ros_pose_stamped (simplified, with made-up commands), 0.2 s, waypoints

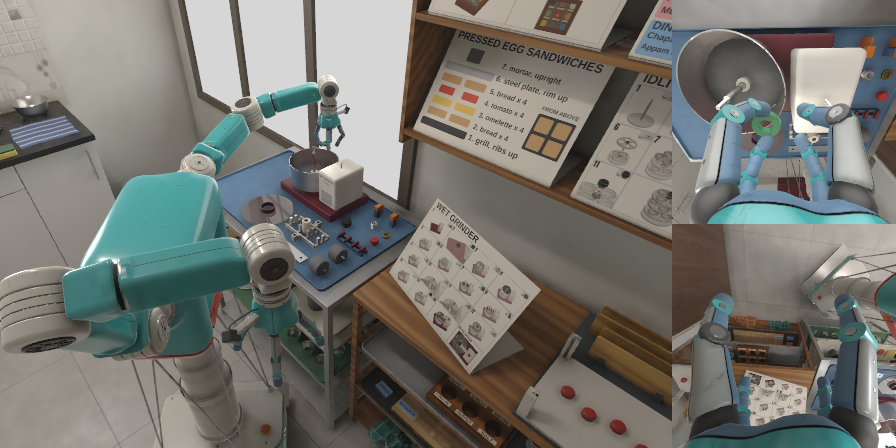R 315 -367 395, 0 0 -100, 0 100 0, 126, tips 0 -73 123, 72 0 123, 0 72 123, -72 0 123. L 456 609 261, 1 -1 -100, 99 -14 1, 42, tips 0 28 123, 28 0 123, 0 -28 123, -27 0 123. Base. Camera 384 -833 1035, 5 78 -63, 100 -7 0
right_pose: {position: {x: 0.3145, y: -0.3667, z: 0.3952}, orientation: {x: 0.001, y: -1.000, z: 0.000, w: 0.001}}
right_gripper: {position: 0.1261}
right_thumb: {thumb_x: 0.0000, thumb_y: -0.0726, thumb_z: 0.1232}
right_index: {index_x: 0.0724, index_y: 0.0000, index_z: 0.1233}
right_middle: {middle_x: 0.0000, middle_y: 0.0724, middle_z: 0.1233}
right_ring: {ring_x: -0.0724, ring_y: 0.0000, ring_z: 0.1233}
left_pose: {position: {x: 0.4556, y: 0.6094, z: 0.2612}, orientation: {x: 0.755, y: 0.656, z: 0.000, w: 0.005}}
left_gripper: {position: 0.0418}
left_thumb: {thumb_x: 0.0000, thumb_y: 0.0276, thumb_z: 0.1230}
left_index: {index_x: 0.0284, index_y: 0.0000, index_z: 0.1234}
left_middle: {middle_x: 0.0000, middle_y: -0.0276, middle_z: 0.1235}
left_ring: {ring_x: -0.0268, ring_y: 0.0000, ring_z: 0.1231}
base: {forward: 0.0000, left: 0.0000, turn_left: 0.000}

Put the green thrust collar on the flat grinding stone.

right_pose: {position: {x: 0.3148, y: -0.3668, z: 0.3951}, orientation: {x: 0.001, y: -1.000, z: 0.000, w: 0.001}}
right_index: {index_x: 0.0723, index_y: 0.0000, index_z: 0.1233}
right_ring: {ring_x: -0.0723, ring_y: 0.0000, ring_z: 0.1233}
left_pose: {position: {x: 0.4244, y: 0.6507, z: 0.2458}, orientation: {x: 0.752, y: 0.659, z: 0.000, w: 0.005}}
left_gripper: {position: 0.0382}
left_thumb: {thumb_x: 0.0000, thumb_y: 0.0277, thumb_z: 0.1227}
left_index: {index_x: 0.0227, index_y: 0.0000, index_z: 0.1221}
left_middle: {middle_x: 0.0000, middle_y: -0.0237, middle_z: 0.1225}
left_ring: {ring_x: -0.0275, ring_y: 0.0000, ring_z: 0.1232}
